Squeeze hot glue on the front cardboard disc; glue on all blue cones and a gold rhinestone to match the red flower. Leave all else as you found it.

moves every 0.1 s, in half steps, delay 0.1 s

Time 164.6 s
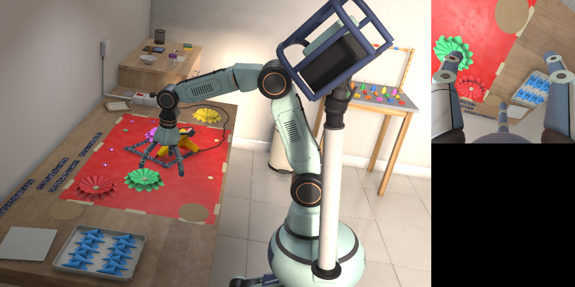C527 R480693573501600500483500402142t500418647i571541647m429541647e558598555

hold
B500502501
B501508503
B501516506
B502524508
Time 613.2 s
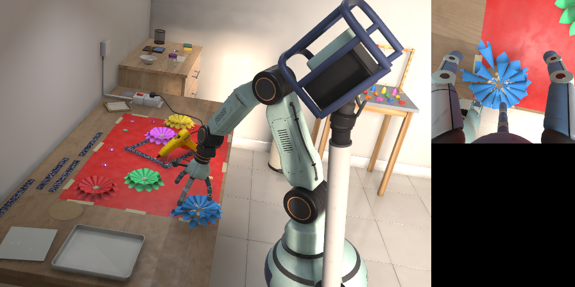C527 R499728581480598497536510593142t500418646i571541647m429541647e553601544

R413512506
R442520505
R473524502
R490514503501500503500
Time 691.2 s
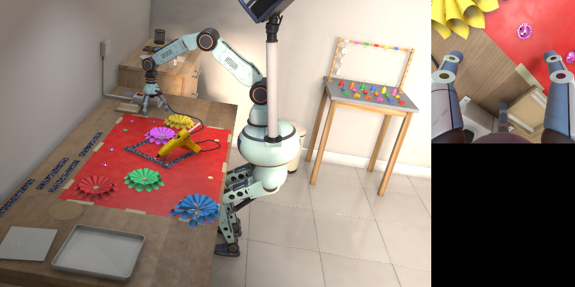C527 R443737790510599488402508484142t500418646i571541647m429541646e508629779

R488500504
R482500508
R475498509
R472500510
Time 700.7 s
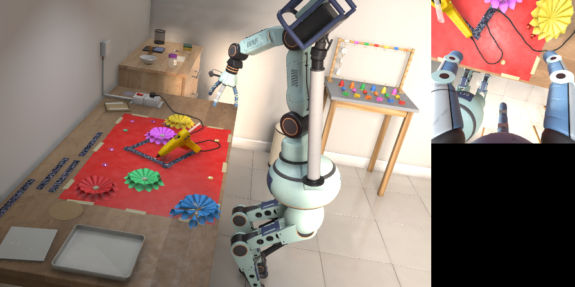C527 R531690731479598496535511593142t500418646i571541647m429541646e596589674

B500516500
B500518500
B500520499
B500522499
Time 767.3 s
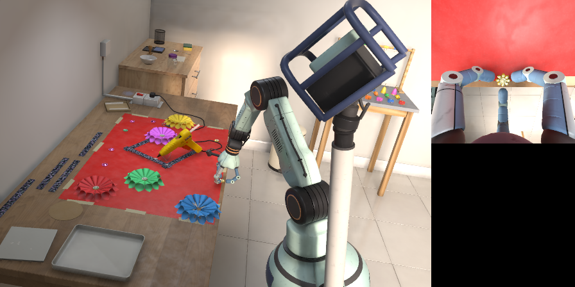C527 R538746637485599501558508581032t500476633i520512633m479512633e560619579

hold
Rt500506500i496497500m504498500
Rt500503499i497498499m503499499
Rt500505498i495497497m506497497
Rm504498498
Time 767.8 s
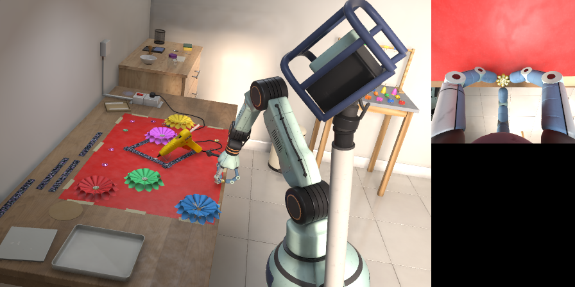C527 R538746637485599501558508581025t500480632i517510632m482511632e560619579

Ri497498498m504498498
Rt500502499i497498499m504497498
Rt500502499i497498499m505497497
Rt500503499i497498499m506496497
R500500500t500503499i497498499m507496496
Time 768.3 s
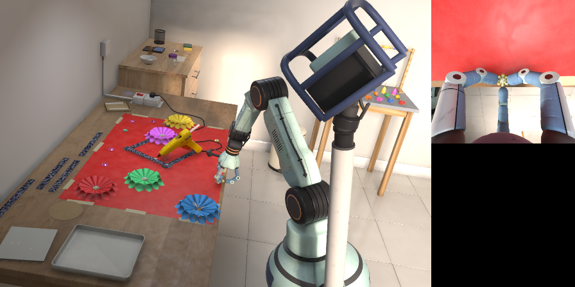C527 R539746637485599501558508581019t500483630i513508629m482510632e560619579

Ri497498499m508496496
Rt500503499m507496496
hold
Rt500502500i497499499m507496496
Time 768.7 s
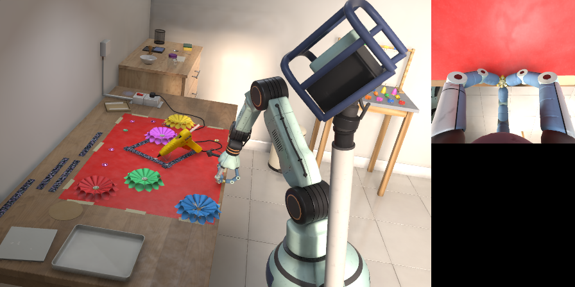C527 R539746637485599501558508581016t500484630i512507629m483510632e560619579

R500500500t500501500i499499500m506496497
Rt500497502i504503503m500499500
Ri506503504m499500501
Rt500497502
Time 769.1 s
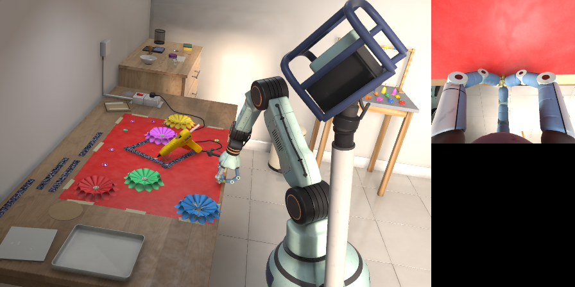C527 R539745637485599501558508581016t500484631i511507629m484509632e560619579

hold
Ri501501500
hold
Ri499500500m501500500
R497500501t500499500i501500500m499500500
Rt500497500i503501500m498501500
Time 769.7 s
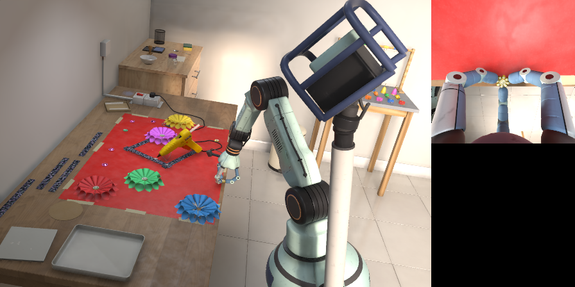C527 R539746637485599501558507581022t500481632i516509632m483510632e560619579

Rt500495500i504502500m497502500
hold
hold
hold
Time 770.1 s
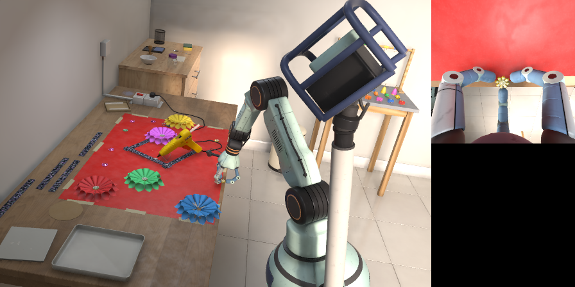C527 R539746637485599501558507581030t500477632i520511632m480511633e560619579

R500498500
hold
R500498500
R500496500
R500494500
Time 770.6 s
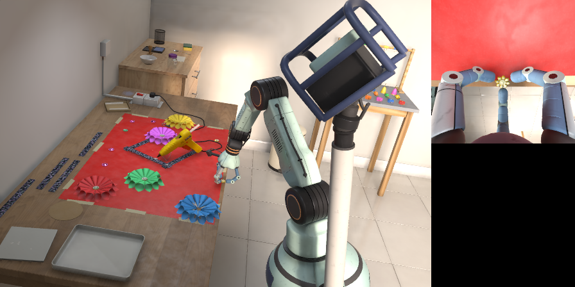C527 R539745637485599501558507581030t500477632i520511632m480512633e560619579

R500492500
R500488500
R501488498500496500500
R501492498501482496500
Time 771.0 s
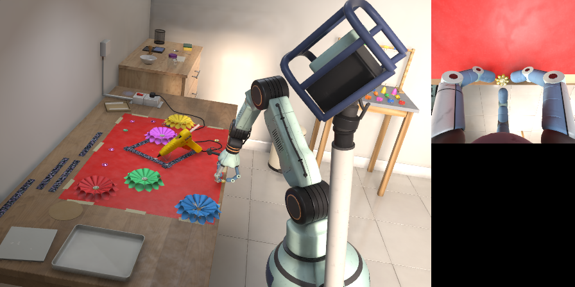C527 R539743637485599501558507581030t500477632i520511632m480512633e560617577

R500498500505462493500
R498500499508434490500
R500498500507414488500
R500496500505406487500
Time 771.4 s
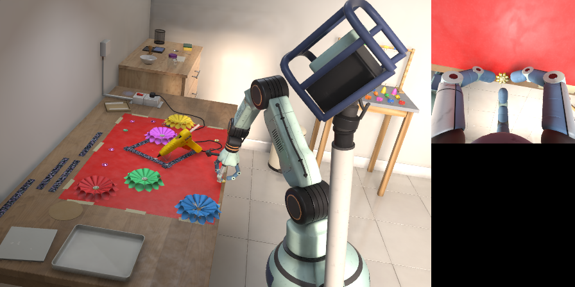C527 R539742637490600501524501597030t500477632i520511632m480512633e559618577

R500498500505408487500
R498500499504428491500
R500500500500454494500
R500500500500478496500
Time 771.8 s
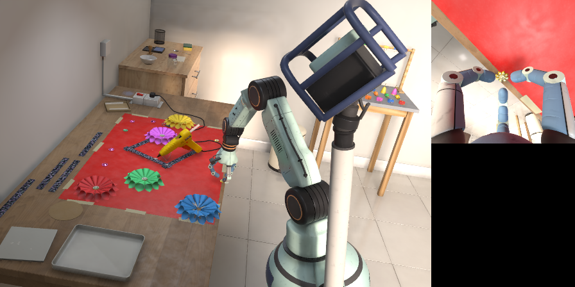C527 R539742637498600500465499594030t500477632i520511632m480512633e557618577

R500500500
hold
hold
R502506501501502503500
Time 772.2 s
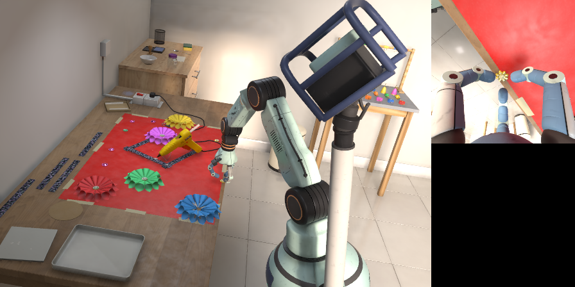C527 R539742637499600500459500591030t500477632i520511632m480512633e557618577

R504512501
R504512501499500502500
R502510501
R500508500
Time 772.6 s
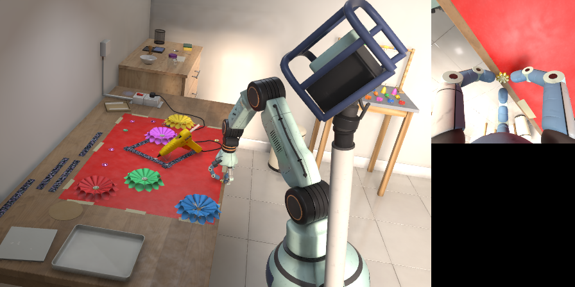C527 R540744637498600500460499591030t500477632i520511632m480512633e557619578

R500506500
hold
R500502500
hold
hold
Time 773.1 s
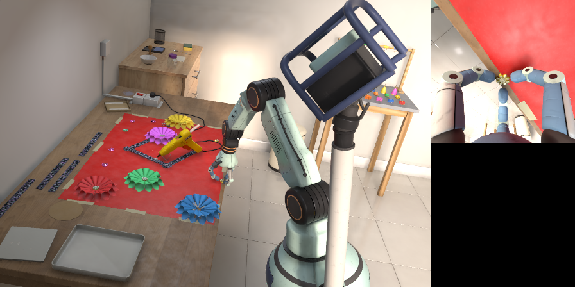C527 R539745637498600500460499591030t500477632i520511632m480512633e557620578

hold
Rt500502500i499500500m501499500
Rt500504499i496498498m504498498
Rt500502500i499500500m501499500
Rt500503499i497498498m503498498
Rt500502501i499499501m502499501
Rt500501500i498499500m502499500
Rt500501499i497499499m503499499
Rt500501500i499500500m501500500
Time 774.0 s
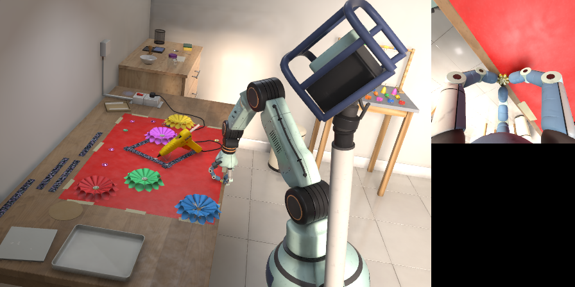C527 R539745637498600500460499591021t500481632i516509631m484509631e557620578

Rt500502499i498499499m503498499
R502500501t500500501i500500501m500499500
R503500499501500503500i501500501m499500501
R503500499500500504500
R504500500
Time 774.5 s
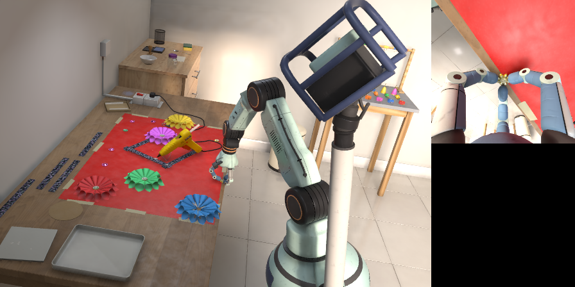C527 R540745637496600500460498591020t500482632i516509632m484509632e558620578

R504502500501500503500
R504502500500500504500
R504500500500500504500
hold
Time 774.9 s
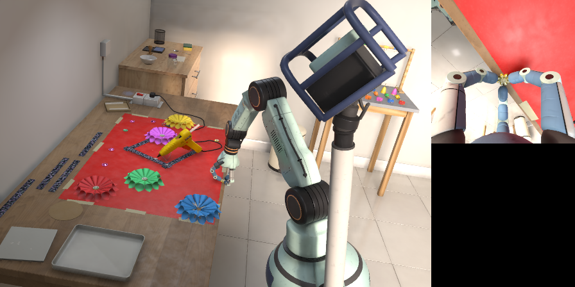C527 R541746637494600501460497592021t500481632i516509632m484509632e559619578

R500500500499500502500
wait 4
R500504500
hold
R500506500m499501501
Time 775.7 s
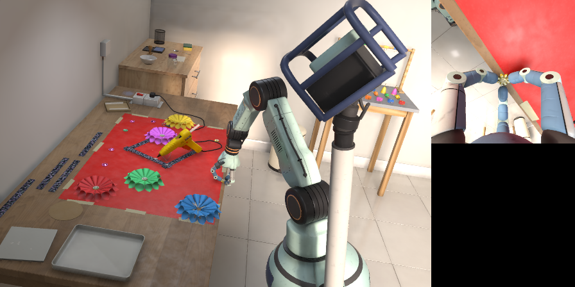C527 R541746637493600501460497592020t500482632i516509632m484509632e559619579

Rt500499501
hold
hold
Rt500504501i496498500m503498501
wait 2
Rt500500499i498499498m501499499
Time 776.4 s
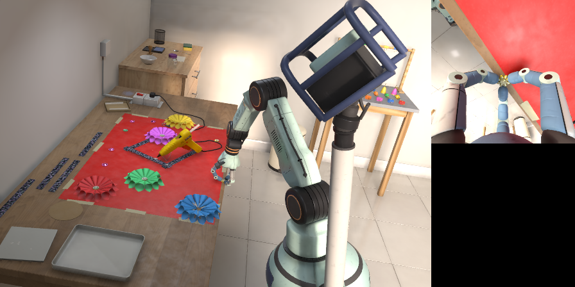C527 R541746637493600501460496592018t500483633i515509633m485509633e559619579

R497506501i497498497m502499498
R497504501t500501499
Ri498499499
R500504500
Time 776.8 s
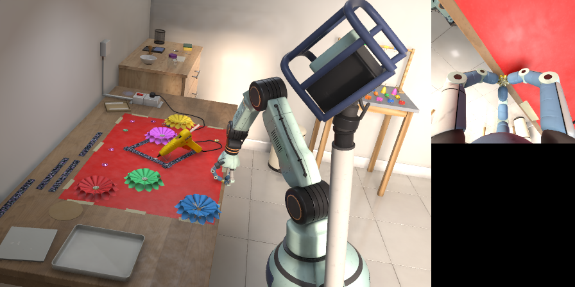C527 R541746637493600500460497591018t500483632i515508632m485508632e559619579

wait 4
R500502500
R500498500
R498496499
R496494499i498499499
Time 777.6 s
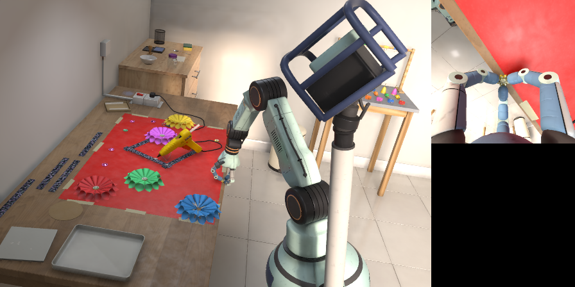C527 R541745637493600500460497592016t500484632i514508632m486508631e559619578

R491494501m502499500
R487496501t500501500
R484498502t500504501i498498502m502499502
R488498502i497498502m503498502
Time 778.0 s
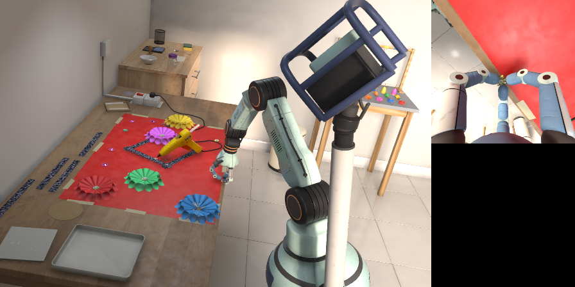C527 R538744637493600500460497592013t500485632i512507631m488507631e558619578

Rt500504501i497498501m503498501
Rt500505500i495498500m504497500
Rt500505500i495497500m505497500
Rt500505500
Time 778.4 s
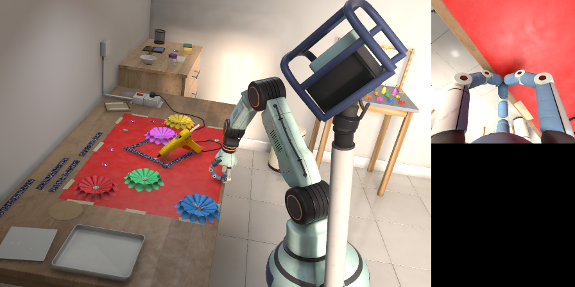C527 R538744637493600500460497592002t500491633i508505633m492504633e558619578

R500498500500504500500t500490500i508504500m492505500
R500494500499516502500t500486500i511507499m489507499
R503492499497534503500i511506499
R507494499494564504500t500494500
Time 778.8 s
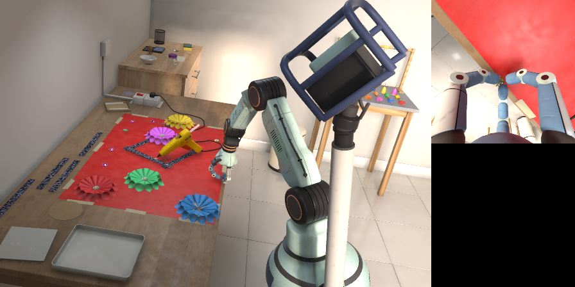C527 R538743637492600500473497596022t500480633i516509632m484509632e558618577

R509498499493590508500
R512502498490600509500
R513504499490592509500
R511502500491570507500
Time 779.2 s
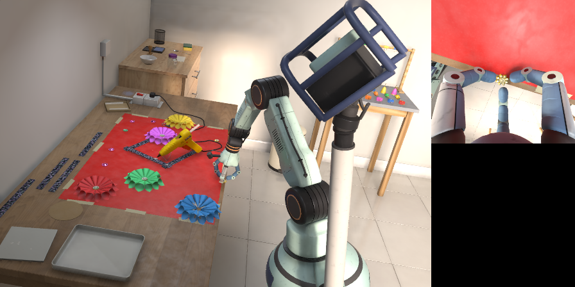C527 R540743637487599501540504592027t500478633i519510633m482511632e560617578

R507502499494546504500
R503502499497522501500
R500500500
hold
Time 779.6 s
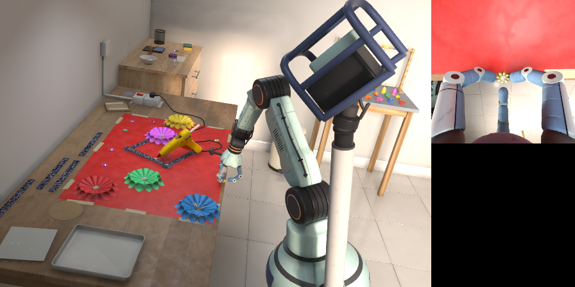C527 R541743637485599502559507581027t500478633i519511633m482511632e561617578

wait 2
R500504500
R502508501
R502508501
R502508501
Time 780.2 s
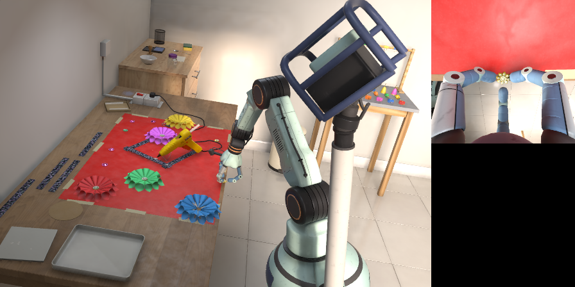C527 R541744637485599501558507581027t500478633i519511633m482511632e561618578

R500506500
R500504500
hold
hold
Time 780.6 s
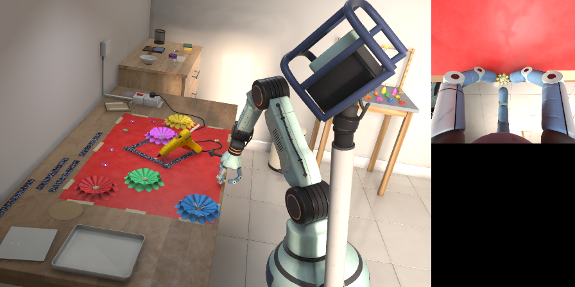C527 R541746637485599502558507581027t500478633i519511633m482511632e561618579

hold
Rt500503499i498499499m502499499
R502500501i497499499m503498499
Rt500502499i498499499m501499499
R503502499t500502499i498499499m502499499
R503500499t500500501i500500501m500500501
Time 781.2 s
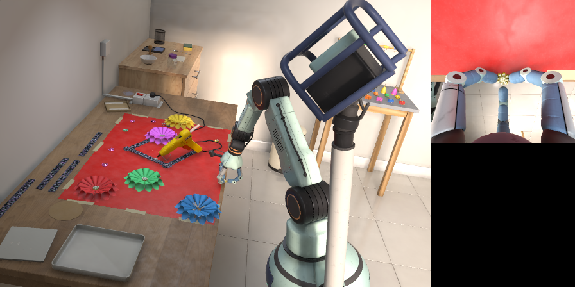C527 R541746637485599502558507581022t500481632i517510632m484510632e561618579

R502500501
R502500501t500499501
hold
hold
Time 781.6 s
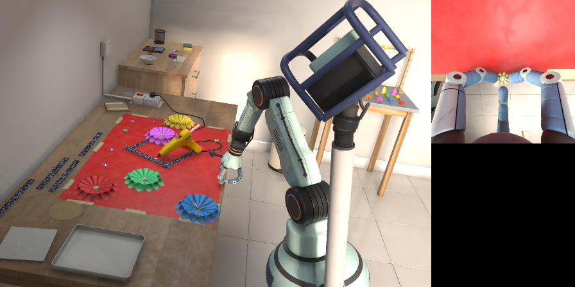C527 R542746637485599502558507581023t500481633i517510633m483510633e561618579

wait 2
R500502500
hold
R501502498
R501502498499500502500
hold
R500502500
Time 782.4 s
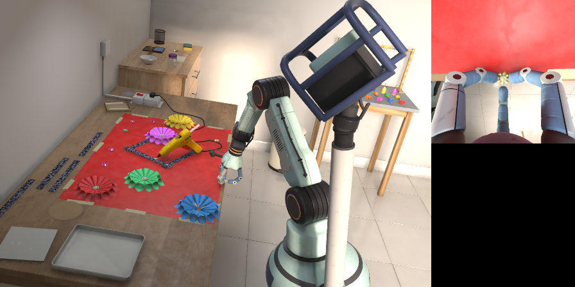C527 R542746637485599501558508581022t500481633i517510633m483510633e561618579

hold
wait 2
R502502501
R503502499t500499500
R503502499
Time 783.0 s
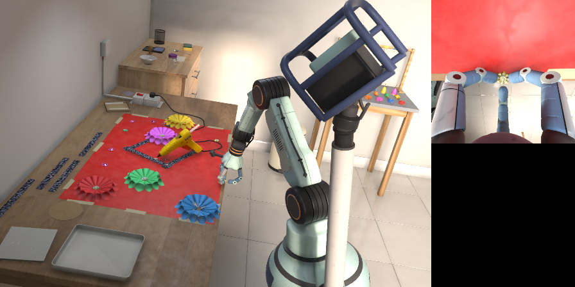C527 R542746637484599501558508581022t500481632i517509633m483510633e561618579

hold
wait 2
R502502501501500498500
R504502501
Rt500500501
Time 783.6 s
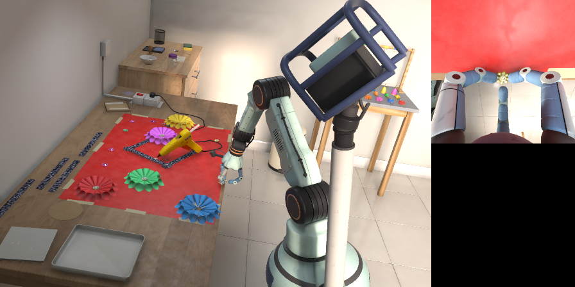C527 R543746637485599502558507581023t500480632i517509632m483510633e561618579

hold
Ri500501501
hold
Rt500500501i500502501
R500500500
Rt500501501
R498500499i500501500
R496500500
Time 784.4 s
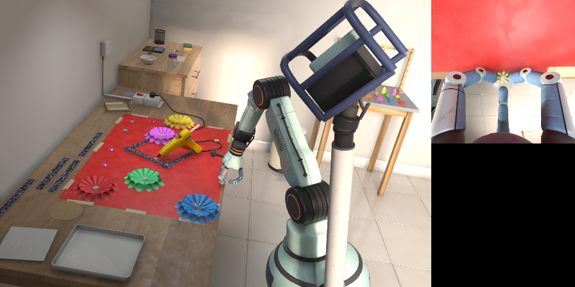C527 R543746637485599502558507581022t500481633i516511633m483510633e562618579

R495502502i500499500
R496502500t500499500
R496500500t500499500
Ri501499500
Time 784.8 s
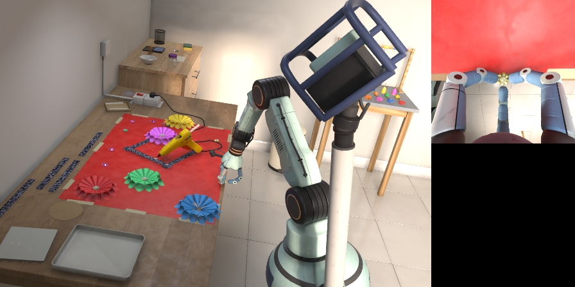C527 R542746637485599502558507581022t500481633i516510633m483510633e561618579

Rt500499500
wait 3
R497500501
hold
hold
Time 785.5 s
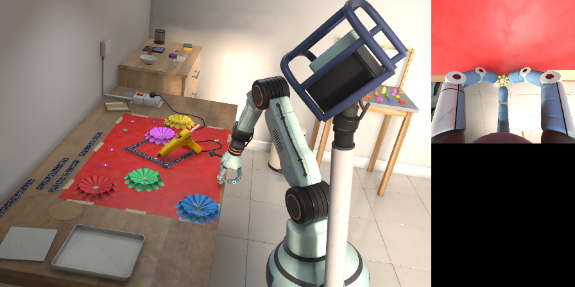C527 R541746637485599502558507581023t500481633i517509633m483510633e561618579

hold
hold
R498502499
hold
hold
R500502500
Ri500501500
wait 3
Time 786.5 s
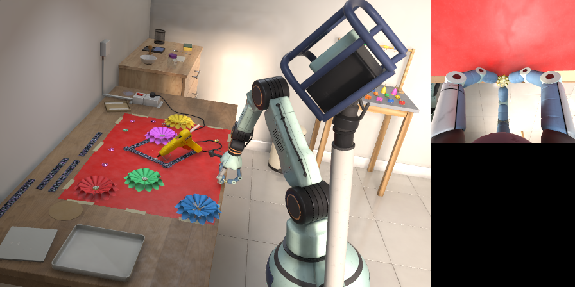C527 R541746637485599502558507581023t500481632i517510632m483510633e561618579

hold
R499502502500500504500
R499502502501500509500
hold
R500500500
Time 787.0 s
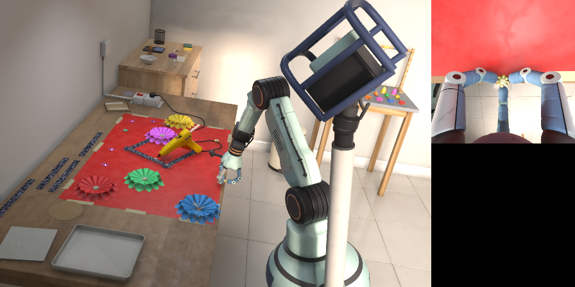C527 R541746637482598502558509581023t500481632i517510632m483510633e562618579

hold
R497500501
hold
hold
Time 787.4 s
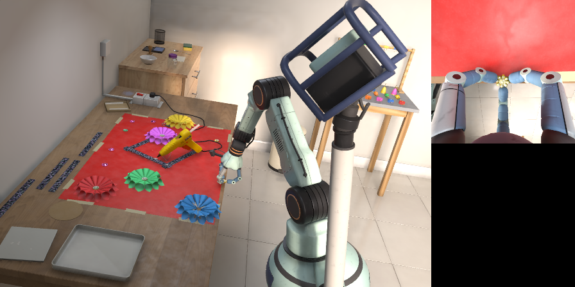C527 R541746637481598502558509581023t500481633i517510632m483510633e562618579

R498500499
hold
hold
hold
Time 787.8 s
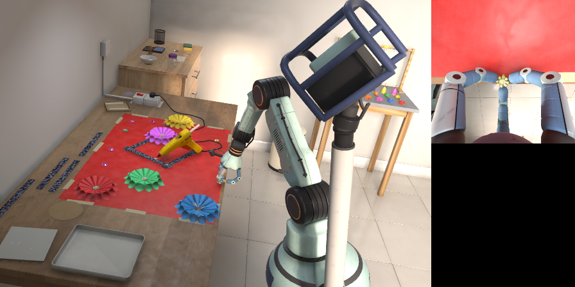C527 R540746637481598502558509581023t500480633i517510632m483510633e561618579

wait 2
R500500500501502503500
R500502500
R501502498500500500500
hold
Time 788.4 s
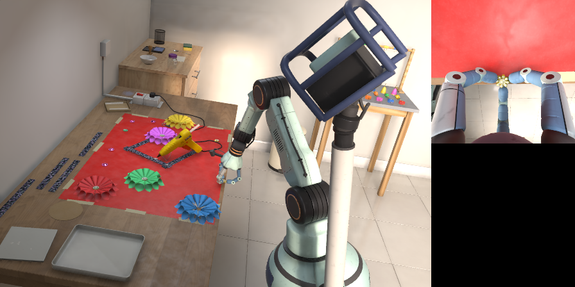C527 R540746637481598503558509581023t500481632i517510632m483510633e562618579

R500502500
Rt500500501i500499500
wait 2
R500502500499500497500t500505500i496498500m504497500
R500502500498500495500
Ri496498500m504497500
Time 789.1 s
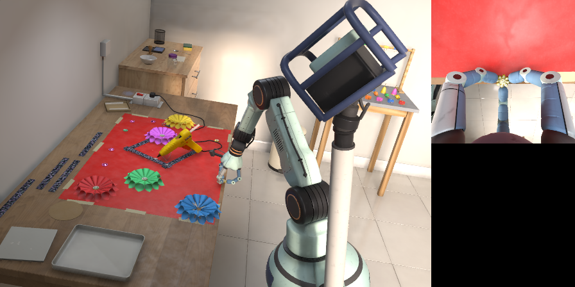C527 R540746637482598502558509581019t500483632i516509632m485509633e561618579

Rt500500499i499499499m502499498
Rt500501498i497498498m503498497
hold
Rm502499499
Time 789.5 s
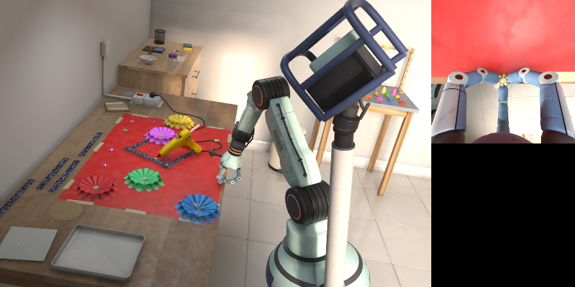C527 R540746637483598501559509581018t500483632i515508632m486508632e561618579

hold
hold
R499500502
R499496502498498499500
R500494500
